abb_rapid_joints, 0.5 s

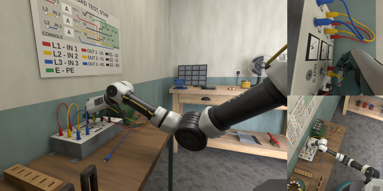R joints 46 27 79 29 -59 -62, 697 -452 89, 51 -50 -70, 74 67 7, 0, tips 17 35 106, 19 55 109, 7 46 62, -11 44 55, -22 42 50. Torso joints 246. Base. Camera 291 123 306, 25 -95 -17, -97 -25 -2
MoveAbsJ [45.5,26.6,78.7,29.4,-59.3,-62.1], vmax, fine, tool0;
g_MoveTo 0.1;
Set_thumb [16.6,35.3,106.4];
Set_index [19.5,55.4,108.9];
Set_middle [6.8,45.6,61.8];
Set_ring [-10.6,43.6,55.4];
Set_little [-21.8,42.3,50.1];
Set_torso [245.8];
Set_base [0.0,0.0,0.0];

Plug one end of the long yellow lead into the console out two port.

MoveAbsJ [41.4,25.9,83.3,25.9,-56.2,-61.7], vmax, fine, tool0;
g_MoveTo 0.0;
Set_thumb [19.5,52.5,96.2];
Set_index [22.4,38.5,97.2];
Set_middle [6.8,44.8,62.7];
Set_ring [-10.8,43.8,55.2];
Set_little [-21.9,41.8,49.9];
Set_base [-0.1,0.0,0.0];
